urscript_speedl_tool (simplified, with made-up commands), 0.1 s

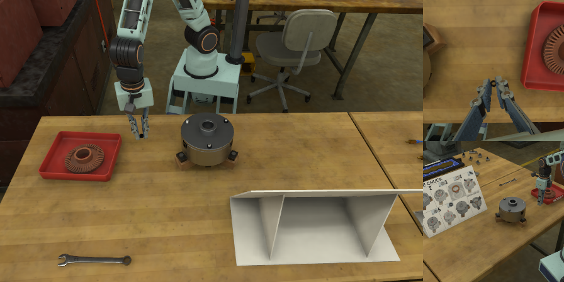R -189 659 646, 0 100 -1, -94 0 -33, 12. Base. Camera 1583, 4 73 69, 100 -6 0

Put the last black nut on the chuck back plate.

speedl(in_tool([0.023, -0.051, -0.156, 0.00, 0.01, -1.82]), a=5)
rq_move(254)
set_base([0.000, 0.000, 0.00])
